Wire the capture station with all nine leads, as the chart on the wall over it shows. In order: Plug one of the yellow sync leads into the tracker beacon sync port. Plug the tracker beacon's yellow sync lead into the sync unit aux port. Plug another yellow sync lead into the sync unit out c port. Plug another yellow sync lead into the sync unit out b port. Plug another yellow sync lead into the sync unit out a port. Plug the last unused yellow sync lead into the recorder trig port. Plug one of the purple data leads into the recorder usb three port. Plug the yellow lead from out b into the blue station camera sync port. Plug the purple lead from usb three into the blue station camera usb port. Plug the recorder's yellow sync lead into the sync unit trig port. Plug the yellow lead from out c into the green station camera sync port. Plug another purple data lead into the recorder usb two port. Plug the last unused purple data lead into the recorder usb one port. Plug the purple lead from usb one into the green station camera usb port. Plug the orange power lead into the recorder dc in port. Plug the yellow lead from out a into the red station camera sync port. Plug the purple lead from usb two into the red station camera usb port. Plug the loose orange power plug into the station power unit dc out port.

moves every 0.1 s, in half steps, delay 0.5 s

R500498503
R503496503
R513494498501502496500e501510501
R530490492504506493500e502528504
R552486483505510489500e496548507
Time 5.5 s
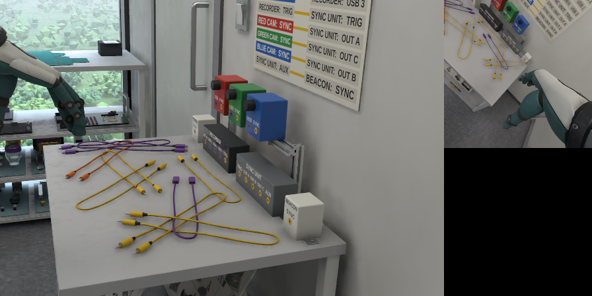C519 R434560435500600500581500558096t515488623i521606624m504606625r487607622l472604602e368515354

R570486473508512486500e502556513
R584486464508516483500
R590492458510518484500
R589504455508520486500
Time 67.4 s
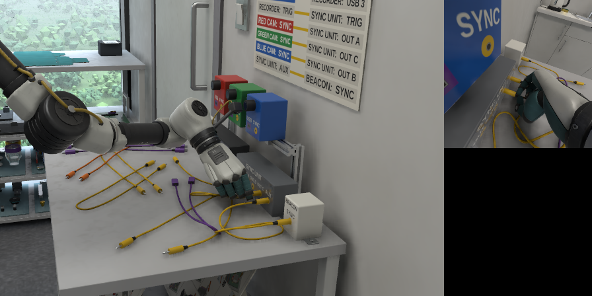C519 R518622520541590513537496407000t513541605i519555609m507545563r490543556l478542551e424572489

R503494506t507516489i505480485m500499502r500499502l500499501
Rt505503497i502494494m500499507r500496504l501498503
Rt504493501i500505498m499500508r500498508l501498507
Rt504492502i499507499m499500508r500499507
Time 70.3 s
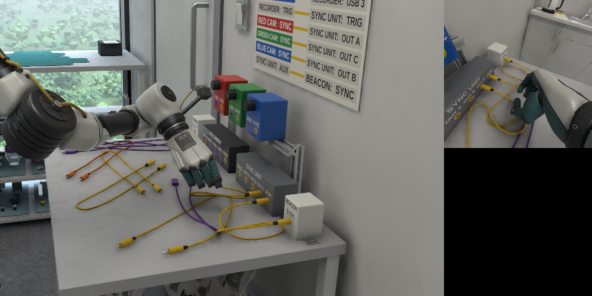C519 R500612515541590514538497407005t517533606i518562608m506544574r490540566l479539559e424566467

R499460501e497462503
R499460501e497462503
R499464501e494464506
R497478500e492476506
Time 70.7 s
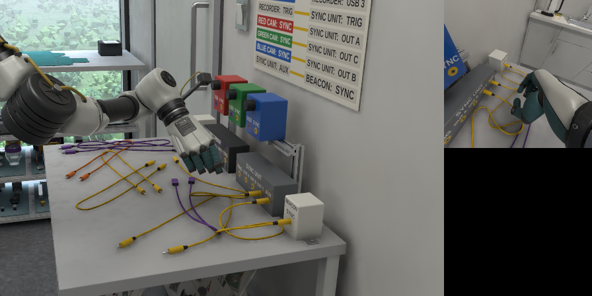C519 R500601515541590514538497407005t517533606i518562608m506544574r490540566l479539559e424556466

hold
hold
hold
hold
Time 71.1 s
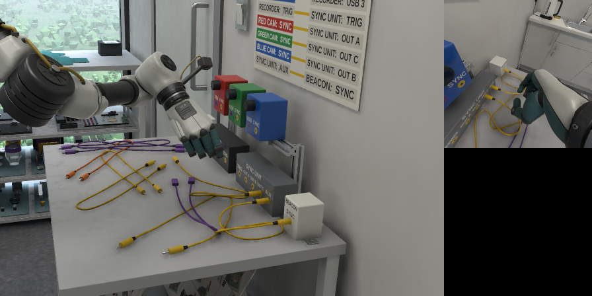C519 R500594515541590514538497407005t517533606i518562608m506544574r490540566l479539559e424549467

hold
R501496501497492506500t500498500i500501500
R504498501493484513500
R510500501489474520500
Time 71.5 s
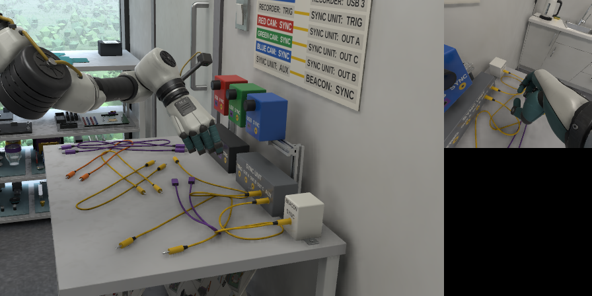C519 R500594515541590514538497407005t517533606i518562608m506544574r490540566l479539559e422548467

R510504501485466527500
R513504501484454534500
R510502501483448539500
R507500498483442541500
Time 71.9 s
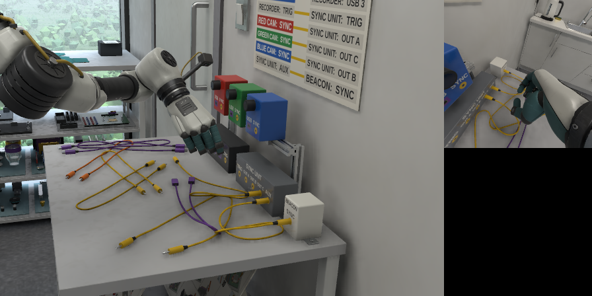C519 R501594515537592514542496409006t517532606i518563608m506544574r490540566l479539559e424547467

R503500497484440543500
R498500496485440541500
R496500496490440540500
R491500495492438540500
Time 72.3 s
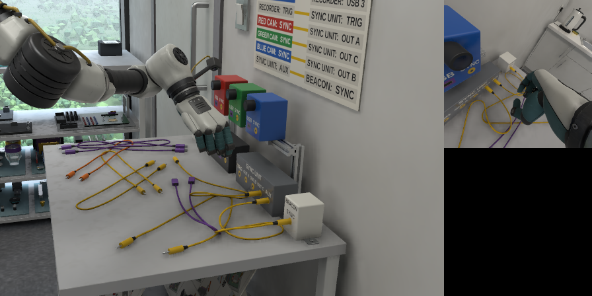C519 R502596515512599511567500426007t517531606i518563608m506544574r490540566l479539559e429540464

R488500492497436538500
R484502490501436537500
R483502486502436535500
R480500486506436534500
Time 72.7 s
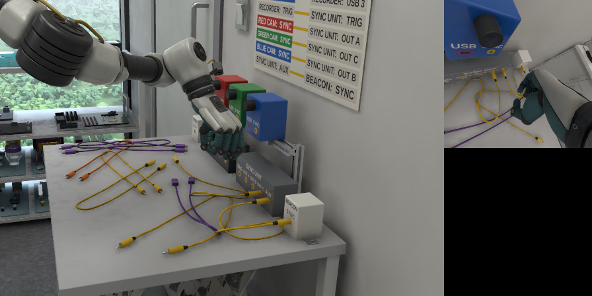C519 R501597514485599501587514453007t517531606i518563608m506544574r490540566l479539559e434533463

R480500486509438531500
R478502485513438529500
R477504484516440526500
R476504482519440524500
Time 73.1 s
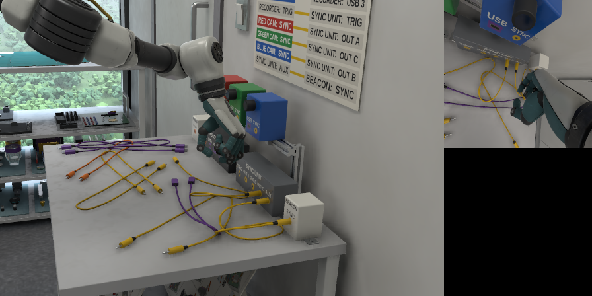C519 R498597511460590486591540498007t517531606i518563608m506544574r490540566l479539559e439522461

R474504481520442519500
R473504479522444518500
R473504477523442516500
R473506477526444514500
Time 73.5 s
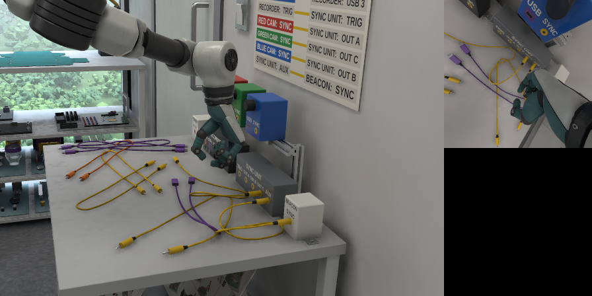C519 R495598508451583475577555533007t517531606i518563608m506544574r490540566l479539559e440518461

R471506475529444511500
R471506472528444508500
R471506470528444508500
R470506468528444505500
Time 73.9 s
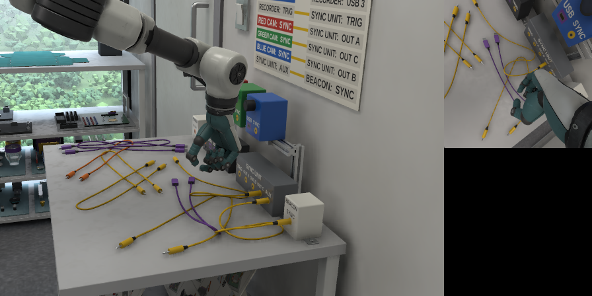C519 R490600504451581467549557566007t517531606i518563608m506544574r490540566l479539559e441515461

R467508465530442504500
R467508463530442501500
R462514458531440502500
R459516456530438501500
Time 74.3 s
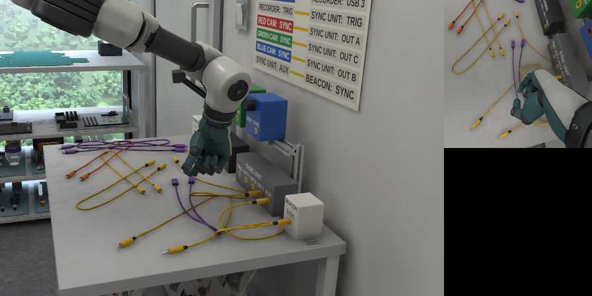C519 R485603498460585465511542590007t517531606i518563608m506544574r490540566l479539559e442513460

R456522453531436499500
R453528447531434496500
R451536445528434497500
R455536449524440495500
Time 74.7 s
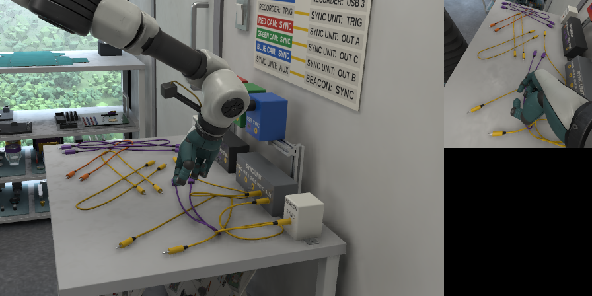C519 R480605492470590469479525594007t517531606i518563608m506544574r490540566l479539559e441512459

R461532457518450495500
R470526468514462497500
R477518478508474497500
R487508490504488498500
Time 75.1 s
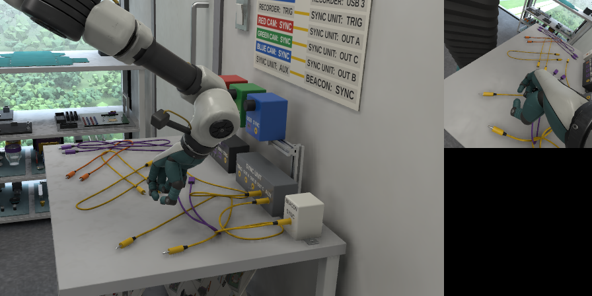C519 R471612481484597480435505576007t517531606i518563608m506544574r490540566l479539559e439514456

R493498496501496499500
hold
R497494503
hold
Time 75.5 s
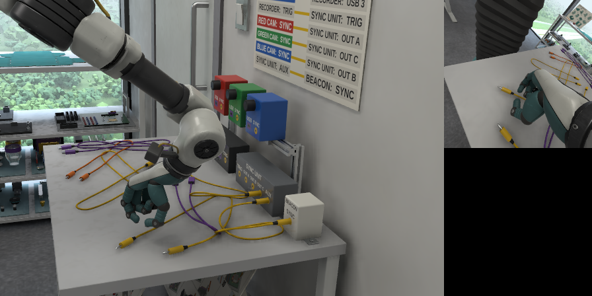C519 R466619474491599487417500555007t517531606i518563608m506544574r490540566l479539559e436518453

R494500506
R490510510
R488520516500502500500
R486522517501504499500
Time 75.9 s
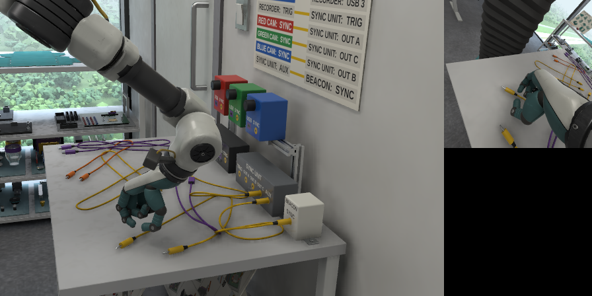C519 R465619473492599488416500554007t517531606i518563608m506544574r490540566l479539559e436517453

R489520514
R493518507
R496518504
R496512502
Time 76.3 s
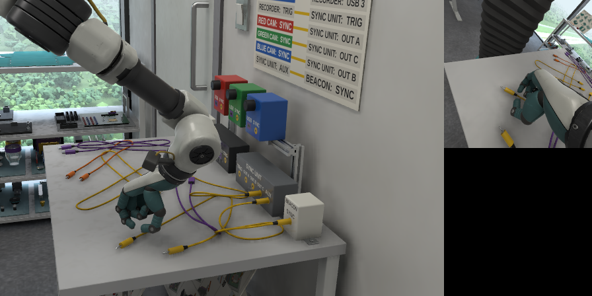C519 R464621475492599488416500554007t517531606i518563608m506544574r490540566l479539559e436519453

R497508503
R499504501
hold
hold
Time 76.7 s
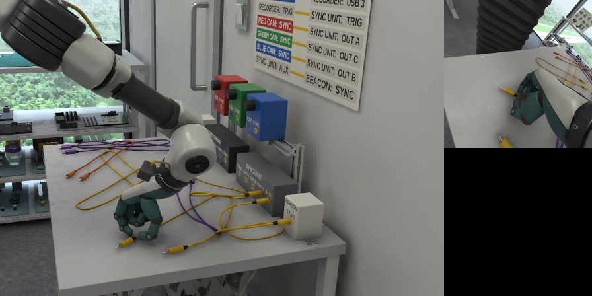C519 R463627477492599488417500555007t517531606i518563608m506544574r490540566l479539559e433526454

Rt500505500i500495500
hold
hold
Ri500496500
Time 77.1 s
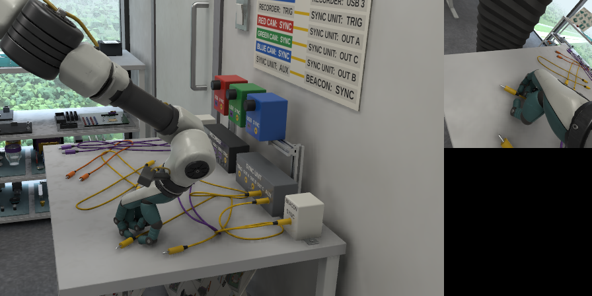C519 R463628477492599489417500555007t517531606i518562608m506544574r490540566l479539559e432528455

Ri500496501
Rt500501501i500496501
Rt500502501i500496501
R497500500t500500499i500499499
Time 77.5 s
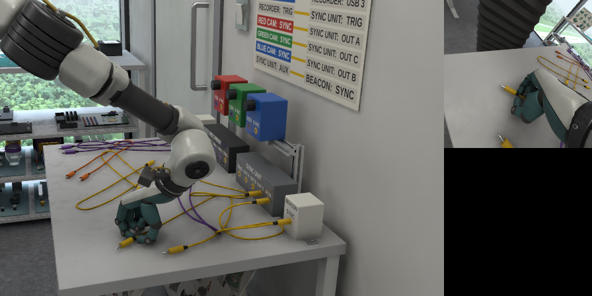C519 R463628477492599488417500555001t517535606i518558607m506544574r490540566l479539559e432529455

Rt501505497i501494497m500500498r500500498l500500498
Rt501510495i502490495m500500497r500500497l501500497
Rt501511495i502490495m500500497
Rm500500497r500500497l501501497
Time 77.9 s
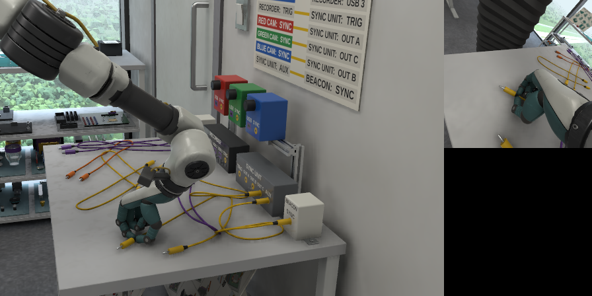C519 R463628477492599488417500555000t517537606i519555608m506544574r490540566l479539559e432529455

Rm500500497r500500497
R497492500m500500497l500500498
R497488500m500500497r500500497l500500498
R500482500t501508496i501492496m500500497l500500498
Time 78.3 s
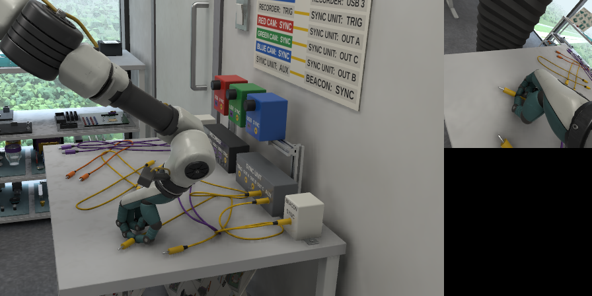C519 R463628477492599489417500555000t518538605i519553607m506544571r490540563l479539557e432529455

R499478501t501505498i501495498m500500497r500501497l500501498
R499474501t501504498m500500497l500501498
R497476503
R497482503t501505498m500501498r499501499l500501499
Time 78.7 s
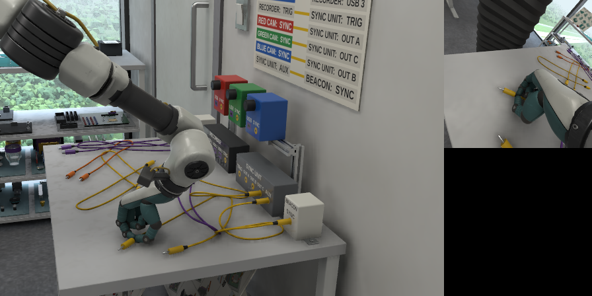C519 R463628477492599488417500555000t517538605i519553607m506544567r491540560l479540554e432528454

hold
hold
Rr500502499
hold
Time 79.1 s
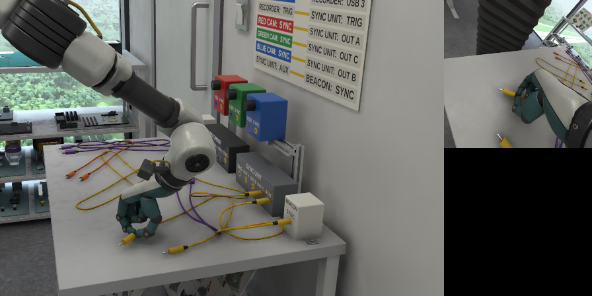C519 R463624477493599488417500555000t517537606i519553608m506544564r491541557l479541551e434522453

hold
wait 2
R496494504
hold
hold
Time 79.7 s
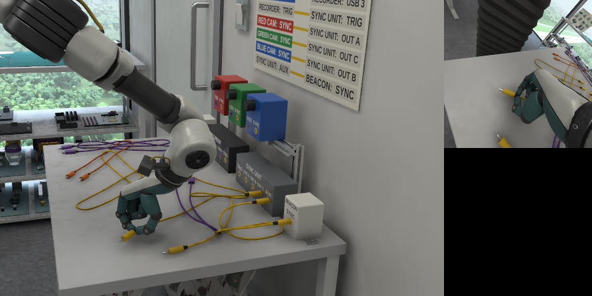C519 R463623477492599488417500555000t517537606i519553608m506545563r490543556l478542551e434521453

hold
R506480508500508503500t501506497i501494497
R516462515500516506500t501507497
R526440528502526510500
R532426539502536513500
R539420554502552516500i501493496
R544424567502564516500
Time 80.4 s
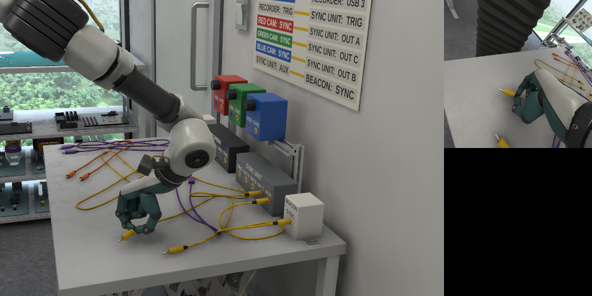C519 R463623477492599488417500555000t517537606i519553608m506545563r490543556l478542551e435521453

R546442577500572514500t501508495i501492495
R546462580495574511500t501510495i502491495
R544480581489574509500t501511494i502490494
R546492577485572505500t502512493i503489493
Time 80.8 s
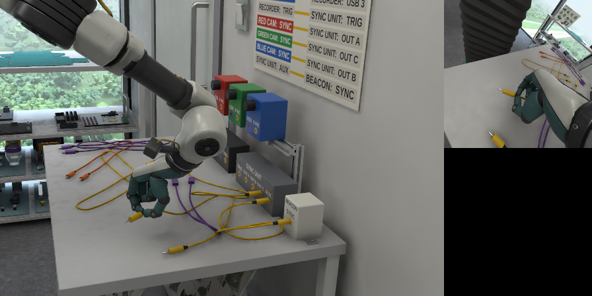C519 R469612483483598492430494571000t517538606i519553608m506545563r490543556l478542551e440513456

R547500570482568502500t502514492i503487491
R547506561483566500500
R544508553484560499500
R539508546487556496500
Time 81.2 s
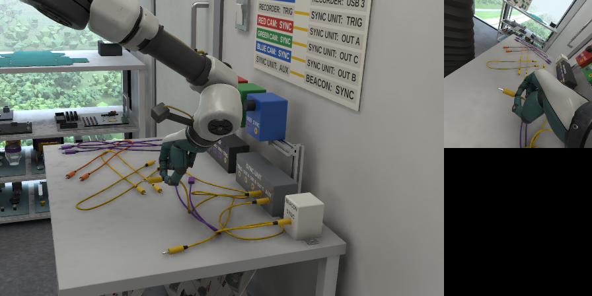C519 R477603496473596500466490594000t517538606i519553608m506545563r490543556l478542551e442509458

R535506539490550493500
R530506532491548495500
R526506528496544496500
R520504528498540496500
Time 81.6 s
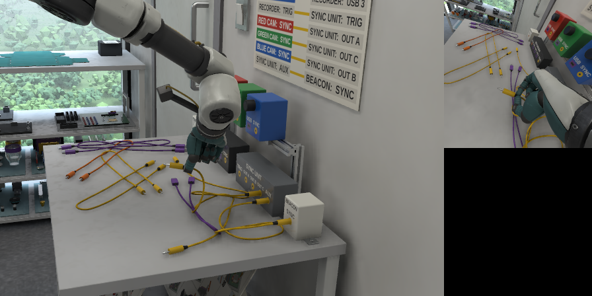C519 R488603511470595503518503598000t517538606i519552608m506545563r490543556l478542551e442509459

R515502525500536497500
R510500524500536500500
R508500521500536503500t502512493i503489493
R506502520500536503500t501508496i501492496
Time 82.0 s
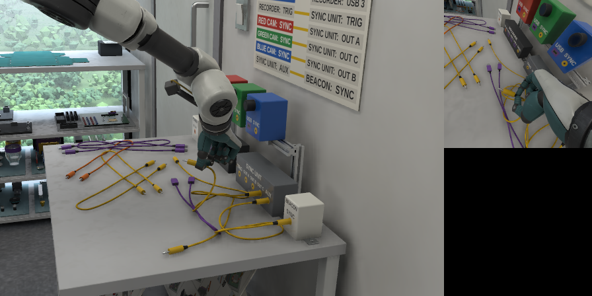C519 R495605518474596506550509586000t517538606i519552608m506545563r490543556l478542551e441511458

R506502517499538501500t501506497i501494497
R506504514496542502500
R507508507496548502500
R510510501496554502500
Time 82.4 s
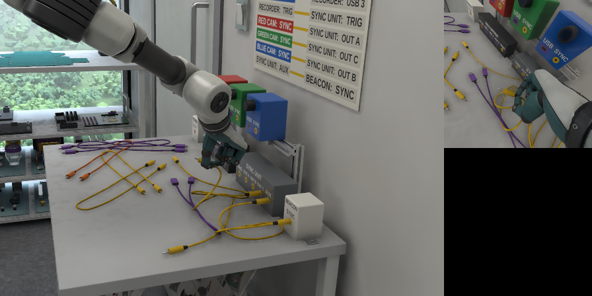C519 R499606523476596512570509571000t517538606i519552608m506545563r490543556l478542551e439517457

R513514495497562500500t501508496i501493495
R515516493496568499500
R517520485497572497500t502509495i502491494
R517520483498574493500t502511495i502490494
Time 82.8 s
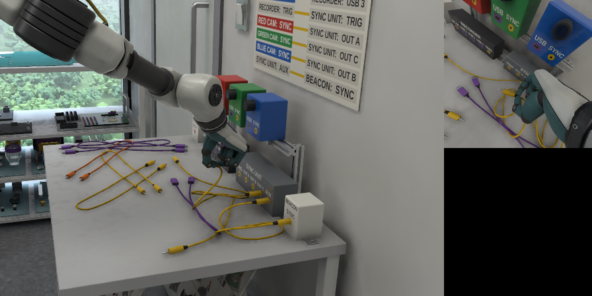C519 R501607526478596516586511549000t517538606i519553608m506545563r490543556l478542551e435525457

R514522477500576492500t502512494i503489493
R511522477501576490500t502513493i502488492
R504522479500574489500t502514492i503486491
R498522484501574487500
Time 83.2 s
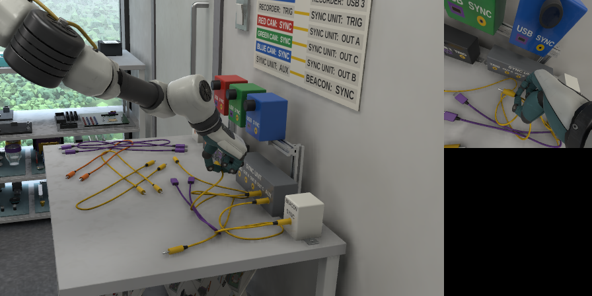C519 R504610526485596521598512515000t517538606i519553608m506545563r490543556l478542551e430534458

R488520492501572484500
R482520499502574483500
R473518513501572482500
R470516526502570480500
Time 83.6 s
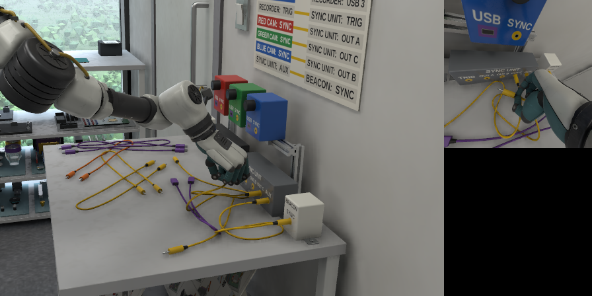C519 R508616521504597525591507459000t517538606i519553608m506545563r490543556l478542551e423548468

R481514534502554483500
R498512534501536487500t502513493i503488492
R516512526t502508495i502492495
R524512518500506497500t501507496i501493496
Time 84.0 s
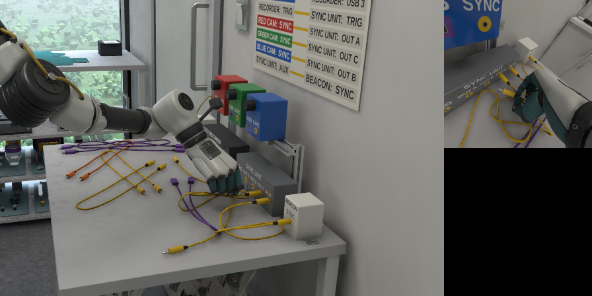C519 R507620519522595520565501424000t517538606i519552608m506545563r490543556l478542551e418556478

R520506508
hold
hold
hold
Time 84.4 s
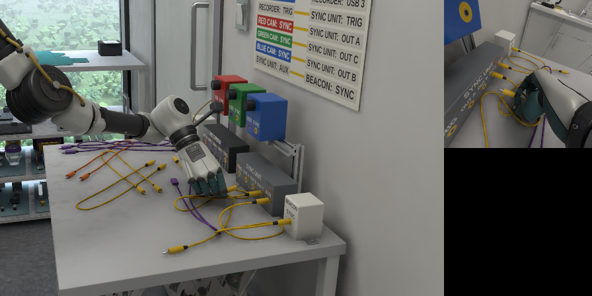C519 R505623525539591509530497405000t517538606i519553608m506545562r490543556l478542551e415559502

hold
R499496499
R500498497
hold
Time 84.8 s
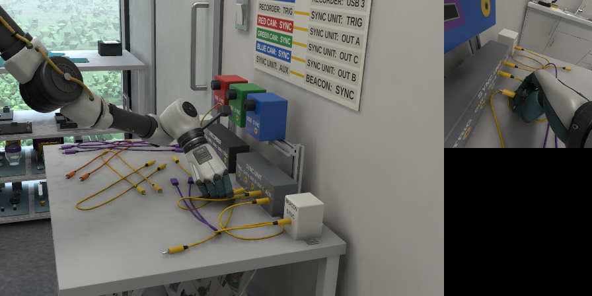C519 R508625527540591508528496404000t517538606i519553608m506545563r490543556l478542551e416557507

R497496497
hold
hold
hold
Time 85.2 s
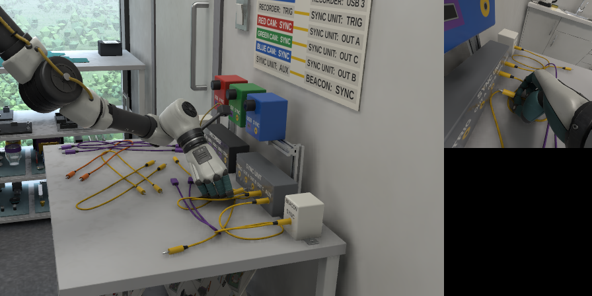C519 R508625527540591509529496404000t517538606i519553608m506545563r490543556l478542551e416557507

R501492501
R503488503
R506488503
R506492503
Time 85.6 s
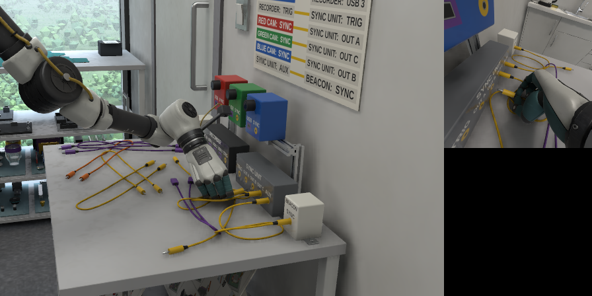C519 R508625526540591509529496404000t517538606i519553608m506545563r490543556l478542551e416557506

R506494503
R506496503
R506496503
R504494504
R502490504
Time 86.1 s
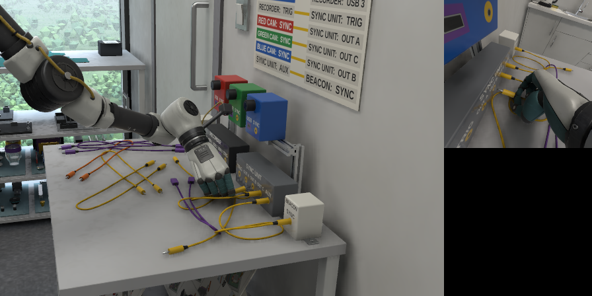C519 R510624527540591509529496404000t517538606i519553608m506545563r490543556l478542551e417556507

R502486504
R500482506
R499480507t502509495i502491494
R499484507t502511494i502490493
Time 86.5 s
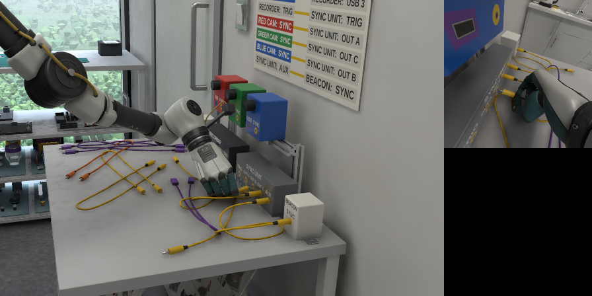C519 R511624528540591508529496404000t517538606i519553608m506545563r490543556l478542551e418555510

Rt502512493i502488492
Rt502513492i502487491
Rt502515491i502486490
hold
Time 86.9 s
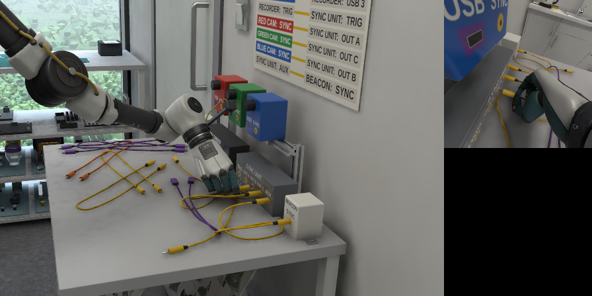C519 R511622529540591509529496404000t517538606i519553608m506545563r490543556l478542551e418555510

hold
hold
hold
R501494501
